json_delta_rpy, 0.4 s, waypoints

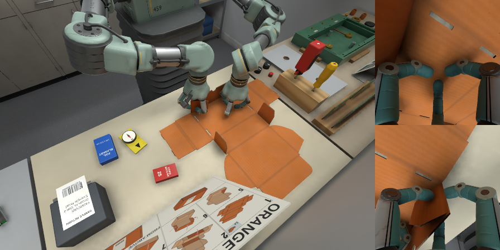R 450 -92 21, -1 -1 -100, -100 1 1, 16, tips 0 -17 132, 19 8 132, -7 9 126. L 519 41 -4, 2 0 -100, 49 87 1, 22, tips 0 22 126, 15 -8 126, -16 -8 126. Base. Camera 808 -364 578, -46 30 -84, 54 84 1

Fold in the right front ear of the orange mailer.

{"right": {"position": {"x": 1.5, "y": 20.0, "z": 0.1}, "rotation": {"roll": 0.5, "pitch": -0.5, "yaw": 0.3}, "grip": 0.07, "thumb": {"thumb_x": 0.0, "thumb_y": 0.7, "thumb_z": -3.5}, "index": {"index_x": -7.1, "index_y": -1.8, "index_z": 4.2}, "middle": {"middle_x": 2.2, "middle_y": -0.3, "middle_z": 6.5}}, "left": {"position": {"x": -3.9, "y": 0.1, "z": -15.5}, "rotation": {"roll": 0.0, "pitch": 0.8, "yaw": -0.3}, "grip": 0.27, "thumb": {"thumb_x": 0.0, "thumb_y": 5.6, "thumb_z": 5.9}, "index": {"index_x": 8.9, "index_y": -6.1, "index_z": 6.2}, "middle": {"middle_x": -6.6, "middle_y": -4.8, "middle_z": 5.6}}, "base": {"forward": 0.1, "left": 0.2, "turn_left": 0.1}}
